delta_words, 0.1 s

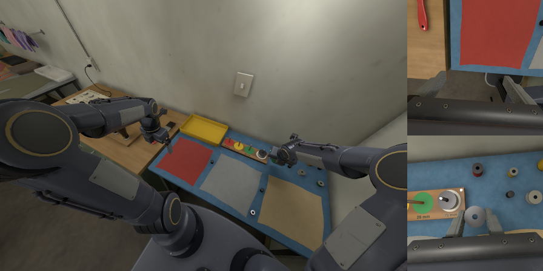R 382 621 376, 19 91 37, 89 0 -46, 37. L -205 514 380, 0 100 0, 88 0 -47, 110. Base. Camera 1541, 0 76 66, 100 0 0

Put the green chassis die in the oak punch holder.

R left 24 up 21 away 16 close 10 L right 0 tipaway 0 B500500500
